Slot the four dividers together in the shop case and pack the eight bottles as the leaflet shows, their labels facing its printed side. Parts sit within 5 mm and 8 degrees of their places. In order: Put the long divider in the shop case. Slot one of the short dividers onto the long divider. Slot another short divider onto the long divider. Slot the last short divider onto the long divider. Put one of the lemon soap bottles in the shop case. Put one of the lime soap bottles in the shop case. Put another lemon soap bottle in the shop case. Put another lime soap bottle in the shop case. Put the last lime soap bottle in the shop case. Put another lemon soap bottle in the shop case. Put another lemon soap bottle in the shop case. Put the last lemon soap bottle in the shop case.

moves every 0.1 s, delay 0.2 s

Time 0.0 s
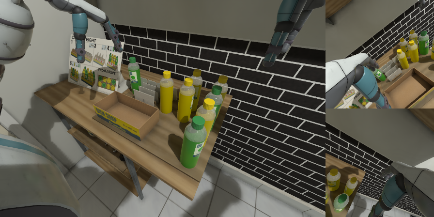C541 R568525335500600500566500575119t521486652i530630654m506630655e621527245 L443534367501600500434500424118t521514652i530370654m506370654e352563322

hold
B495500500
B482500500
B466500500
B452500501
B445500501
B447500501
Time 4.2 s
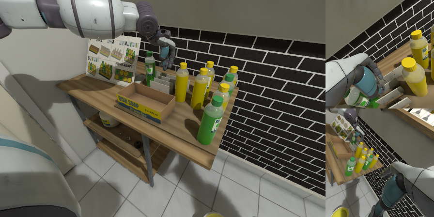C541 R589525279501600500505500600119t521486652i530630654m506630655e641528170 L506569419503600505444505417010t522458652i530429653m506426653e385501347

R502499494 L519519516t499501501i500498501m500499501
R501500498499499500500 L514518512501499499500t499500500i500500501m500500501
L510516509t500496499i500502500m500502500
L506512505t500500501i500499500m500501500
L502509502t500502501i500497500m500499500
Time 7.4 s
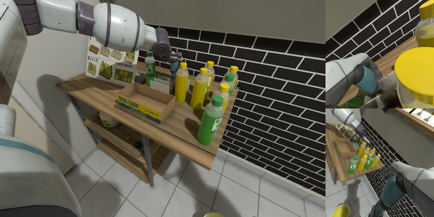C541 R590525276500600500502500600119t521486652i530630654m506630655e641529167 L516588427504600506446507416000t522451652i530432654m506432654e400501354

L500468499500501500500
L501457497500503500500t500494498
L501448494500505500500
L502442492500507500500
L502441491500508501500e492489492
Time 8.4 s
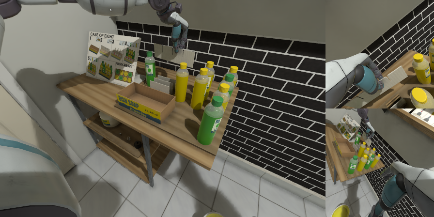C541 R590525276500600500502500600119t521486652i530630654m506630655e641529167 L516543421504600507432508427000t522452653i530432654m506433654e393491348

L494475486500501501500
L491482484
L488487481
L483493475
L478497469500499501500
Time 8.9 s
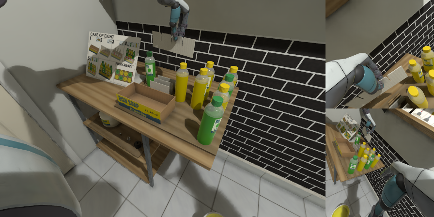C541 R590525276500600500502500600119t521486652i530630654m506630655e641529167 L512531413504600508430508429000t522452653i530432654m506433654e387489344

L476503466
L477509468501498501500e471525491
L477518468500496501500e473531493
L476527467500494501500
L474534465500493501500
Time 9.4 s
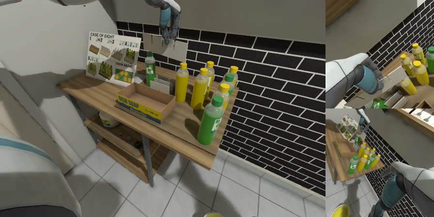C541 R590525276500600500502500600119t521486652i530630654m506630655e641529168 L501534397503599510432509427000t522452653i530432654m506433654e373500339

L474537466500493501500
L477536469500493501500
L480534473499494501500
L484532477499495501500
L487529482499496501500
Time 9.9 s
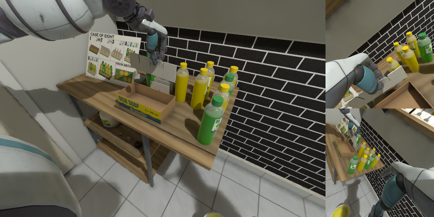C541 R590525276500600500502500600119t521486652i530630654m506630655e641529167 L488551381501599511441509420000t522452653i530432654m506433654e360522335

L490526487500497501500
L493522492500498501500
L497517495
L499511498
L500506499
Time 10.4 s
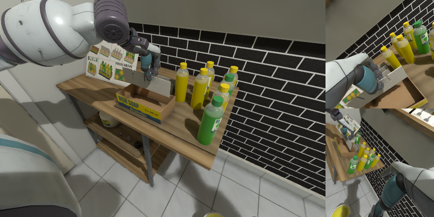C541 R590525276500600500502500600119t521486652i530630654m506630655e641529167 L484563375500599511445509417000t522452653i530432654m506433654e357534332

L500503500
hold
hold
hold
L499503501500501501500
L497505501500502502500
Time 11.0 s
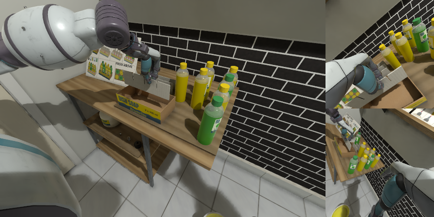C541 R590525276500600500502500600119t521486652i530630654m506630655e641529167 L483565375500599511445509417000t522452653i530432654m506433654e356535332

L497506501501502502500
L498506500
L499509500501501501500
L500511499
L502510498
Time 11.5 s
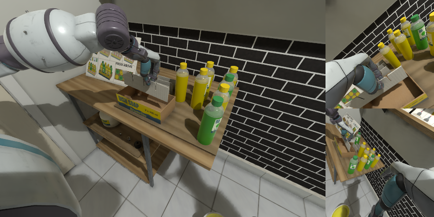C541 R590525276500600500502500600119t521486652i530630654m506630655e641529168 L482568376497599512443508418000t522452653i530432654m506433654e356537331

L504507497
L504507498
L501509499
L498511501498500498500
L496511502497500496500
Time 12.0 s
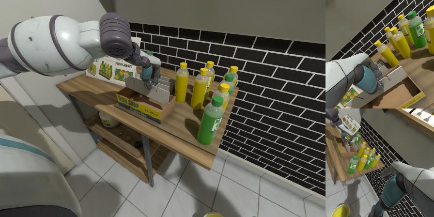C541 R590525276500600500502500600119t521486652i530630654m506630655e641529168 L483573375497599512443508419000t522452653i530432654m506433654e356537332

L496512503498500496500
L496512502498500497500
L498514501499500498500
L499515500
L500517500
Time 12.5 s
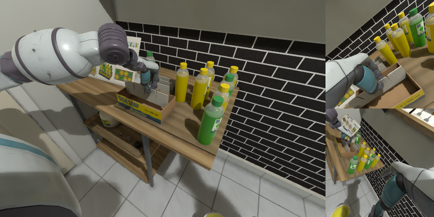C541 R590525276500600500502500600119t521486652i530630654m506630655e641529167 L482579376502600508443508418000t522452653i530432654m506433654e354547328

L500517500
L500514500
L500511500e500498499
L500508500e499498499
L500506500
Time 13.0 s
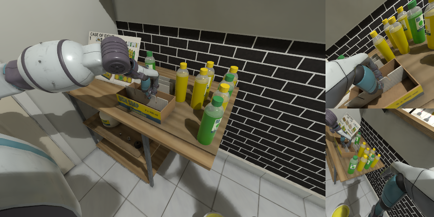C541 R590525276500600500502500600119t521486652i530630654m506630655e641529167 L482586376503600508443508418000t522452653i530432654m506433654e353549327

hold
L500501500
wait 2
Lt500497499i500502499m500501499
Lt500501500i500501500m500501500
Li500499500m500499500
Li500499500
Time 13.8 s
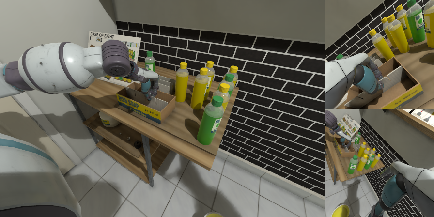C541 R590525276500600500502500600119t521486652i530630654m506630655e641529168 L482587376503600508443508418000t521453653i530432654m506433654e353549327

Lt500501500i500498500m500498500
Li500499500
hold
Lt500502500i500498500m500497500
Lm500497500
Li500498500m500497500
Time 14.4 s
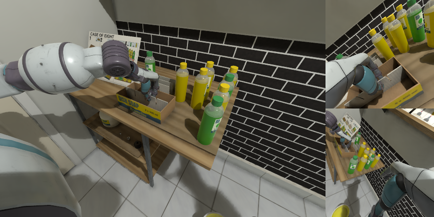C541 R590525276500600500502500600119t521486652i530630654m506630655e641529168 L482588376503600508443508418003t521454653i530430654m506431655e353549327

hold
Li500499500
hold
hold
hold
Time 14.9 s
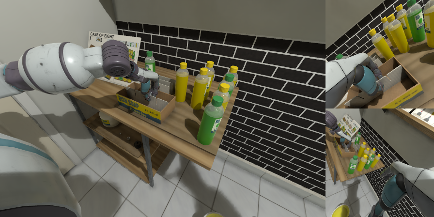C541 R590525276500600500502500600119t521486652i530630654m506630655e641529168 L482588376503600508443508418007t521456653i530428654m506427654e353549327

Lt500503500i500497500m500497500
hold
hold
hold
hold
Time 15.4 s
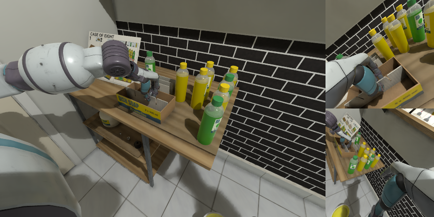C541 R590525276500600500502500600119t521486652i530630654m506630655e641529168 L482588376503600508443508418012t521458653i530425654m506425654e353549327

hold
hold
L500492500
L500485500
L502480502
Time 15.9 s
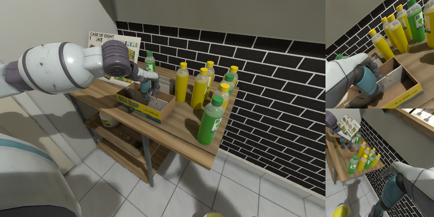C541 R590525276500600500502500600119t521486652i530630654m506630655e641529168 L482587376503600508443508418013t521459653i530425654m506425655e353549327

L504481506
L510482517
L517484528500499500500
L525488540
L530491548499499499500
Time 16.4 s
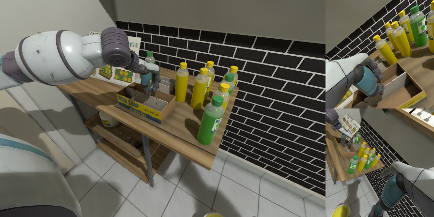C541 R590525276500600500502500600119t521486652i530630654m506630655e641529168 L485578380503600508443508418013t521459653i530425654m506425655e357536332

L533494553
L533497554500499498500e545445523
L531500550e546461522
L527503545500499499500
L521508535500499499500
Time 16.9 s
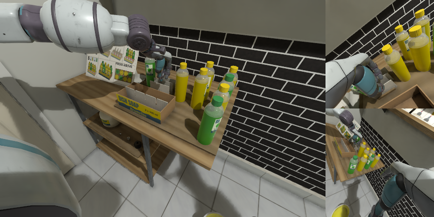C541 R590525276500600500502500600119t521486652i530630654m506630655e641529168 L501574404503600506445507417013t521459653i530425654m506425655e378504344

L516511526
L509513515
L504511507
hold
hold
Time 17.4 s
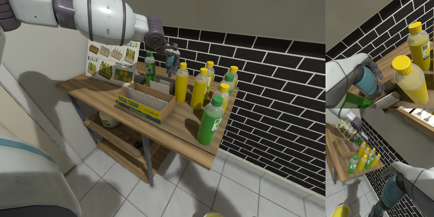C541 R590525276500600500502500600119t521486652i530630654m506630655e641529168 L510579418503600506446506416013t521459653i530425654m506424655e390498349

L499500500
hold
hold
hold
L500505500
L500510499
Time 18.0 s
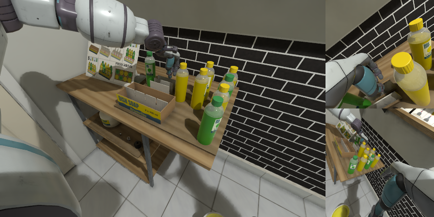C541 R590525276500600500502500600119t521486652i530630654m506630655e641529167 L510580418504600506446507416013t521459653i530425654m506424655e390499349

L500515499
L500516500
L500514500
L501510500
hold
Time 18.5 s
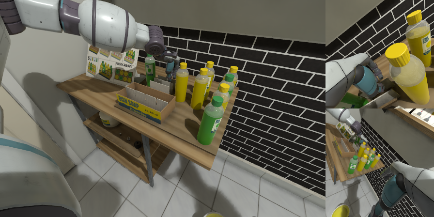C541 R590525276500600500502500600119t521486652i530630654m506630655e641529167 L510586418504600506446507416013t521459653i530425654m506424655e391500350

hold
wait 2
Lt500499500i500501500m500502500
Lt500495500i500504500m500505500
Lm500505500
Li500504500m500505500
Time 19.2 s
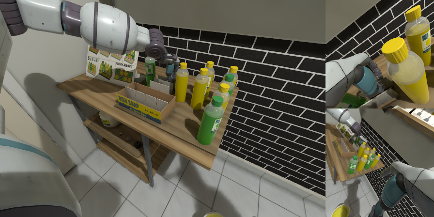C541 R590525276500600500502500600119t521486652i530630654m506630655e641529167 L510587418504600506446507416011t521458653i530426654m506426655e391501351

Lt500496500i500504500m500505500
Li500504500m500505500
Lt500497500i500504500m500505500
Lt500501500i500505500m500500499
Lt500497499i500501500m500501499
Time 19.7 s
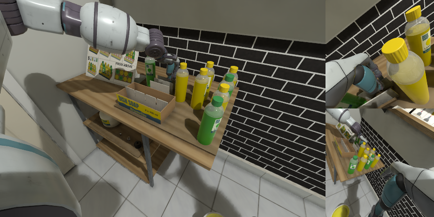C541 R590525276500600500502500600119t521486652i530630654m506630655e641529168 L510587418504600506446507416001t521453653i530432655m506433655e391501351

Lt501493498i500502499m500502499
Lt501489497i499503498m500504499
Li499504498
L500499500i499505498m501505498
L500493500
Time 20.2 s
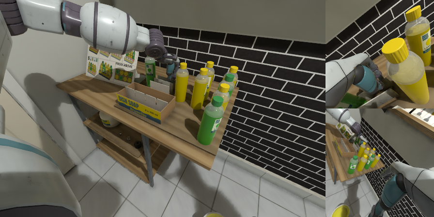C541 R590525276500600500502500600119t521486652i530630654m506630655e641529168 L510587418504600506446507416000t521452653i530433654m505433655e391501351

L500484500i500505498
L499473500500502500500
L499465500500505500500
L498462499500510500500
L498464498500515500500
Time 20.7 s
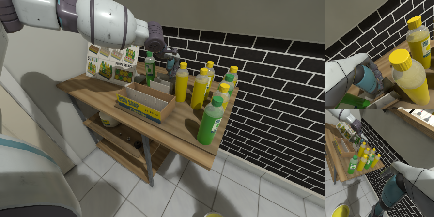C541 R590525276500600500502500600119t521486652i530630654m506630655e641529167 L510578418504600506443507418000t521452653i530432654m506434655e389498349

L497470496500517500500
L495476494500517500500
L491482489500519500500e482517495
L487487483500522501500
L479491475500527501500
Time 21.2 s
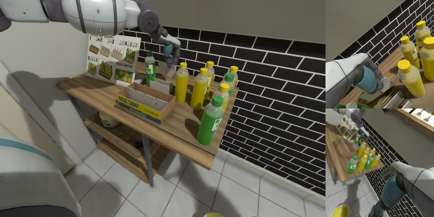C541 R590525276500600500502500600119t521486652i530630654m506630655e641529167 L507563415506600506422508438000t521452653i530432654m506434655e382501346

L472492467500531500500
L464495462500534500500
L461496460501534500500
L461498460500534501500
L462499461500532501500
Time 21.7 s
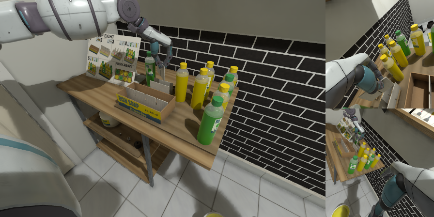C541 R590525276500600500502500600119t521486652i530630654m506630655e641529167 L493559399508599506401509487000t521452653i530432654m506434655e366519339

L465499464499530501500
L468501467499527501500
L472501472499524501500
L475504475498521501500
L479505479498517501500
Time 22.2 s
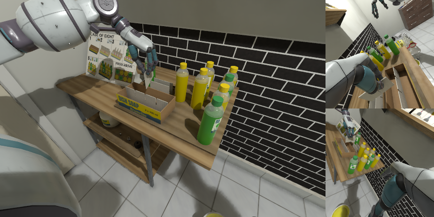C541 R590525276500600500502500600119t521486652i530630654m506630655e641529167 L475559382512599504407509536000t521452653i530432654m506434655e357533332

L482508483499514502500
L487511488499510502500
L492512492499507502500
L496512496
L499509498499501501500
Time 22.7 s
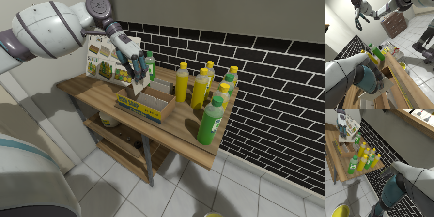C541 R590525276500600500502500600119t521486652i530630654m506630655e641529168 L467563374511599501418509556000t521452653i530432654m506434655e355539330

hold
L500502500
hold
hold
L501502499502501500500
